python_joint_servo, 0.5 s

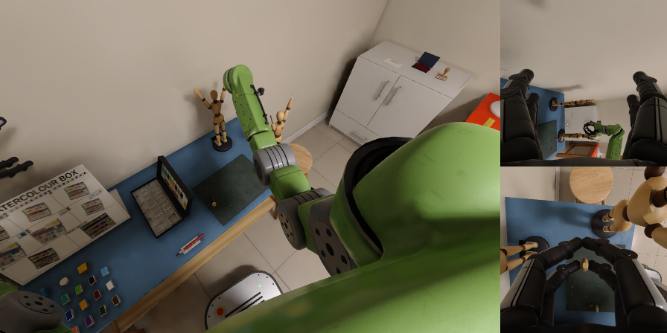R joints 10 28 37 43 121 123 -73, 645 -370 1023, 9 -29 -95, -96 -28 -1, 0, tips 18 -8 146, 18 5 146, -18 12 146, -18 -12 146. L joints 34 8 73 27 99 -89 121, 695 331 1247, 80 -57 -19, -3 -35 94, 126, tips 19 74 147, 18 -74 146, -18 -74 147, -18 74 147. Torso joints 804. Base. Head -30 56. Camera 97 -35 1639, 48 -28 -83, -50 -87 0
right.servo_j([0.182, 0.485, 0.652, 0.747, 2.120, 2.144, -1.270])
right.gripper.move(0.000)
right.move_thumb(0.018, -0.008, 0.146)
right.move_index(0.018, 0.005, 0.146)
right.move_middle(-0.018, 0.012, 0.146)
right.move_ring(-0.018, -0.012, 0.146)
left.servo_j([0.592, 0.143, 1.276, 0.476, 1.725, -1.556, 2.121])
left.gripper.move(0.126)
left.move_thumb(0.019, 0.074, 0.147)
left.move_index(0.018, -0.074, 0.146)
left.move_middle(-0.018, -0.074, 0.147)
left.move_ring(-0.018, 0.074, 0.147)
torso.move(0.804)
base.move(0.000, 0.000, 0.000)
head.move(-0.525, 0.974)

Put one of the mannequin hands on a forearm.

right.servo_j([0.394, 0.833, 0.656, 0.468, 2.152, 2.303, -1.610])
right.move_thumb(0.018, -0.006, 0.145)
right.move_index(0.018, 0.002, 0.144)
right.move_middle(-0.018, 0.007, 0.144)
right.move_ring(-0.018, -0.007, 0.145)
left.servo_j([0.592, 0.141, 1.278, 0.477, 1.725, -1.557, 2.122])
left.move_thumb(0.019, 0.075, 0.147)
